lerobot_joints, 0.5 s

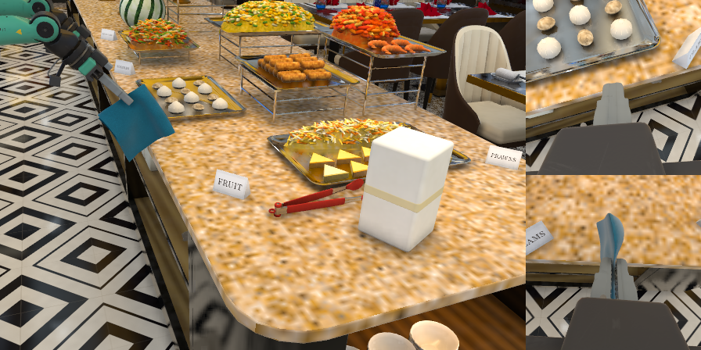R joints 2 -39 133 0 -51 0, 239 -210 951, 68 -3 -73, -5 -100 0, 4. L joints -10 -39 129 1 -45 -1, 238 154 942, 69 -14 -71, -19 -98 0, 0. Torso joints 567. Base. Camera 73 -1442 1359, 36 82 -45, 92 -38 5
{"right_j1.pos": 2.3, "right_j2.pos": -38.7, "right_j3.pos": 132.8, "right_j4.pos": -0.3, "right_j5.pos": -51.0, "right_j6.pos": 0.4, "right_grip.pos": 5, "left_j1.pos": -10.2, "left_j2.pos": -39.1, "left_j3.pos": 129.3, "left_j4.pos": 0.9, "left_j5.pos": -45.2, "left_j6.pos": -1.3, "left_grip.pos": 0, "t1.pos": 567.2, "forward.pos": 0.0, "left.pos": 0.0, "turn_left.pos": 0.0}

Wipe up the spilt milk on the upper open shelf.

{"right_j1.pos": 2.9, "right_j2.pos": -40.4, "right_j3.pos": 125.8, "right_j4.pos": 0.2, "right_j5.pos": -52.7, "right_j6.pos": -0.4, "right_grip.pos": 8, "left_j1.pos": -10.3, "left_j2.pos": -39.1, "left_j3.pos": 129.2, "left_j4.pos": 0.7, "left_j5.pos": -45.1, "left_j6.pos": -1.1, "left_grip.pos": 0, "t1.pos": 567.2, "forward.pos": 0.1, "left.pos": 0.0, "turn_left.pos": 0.0}
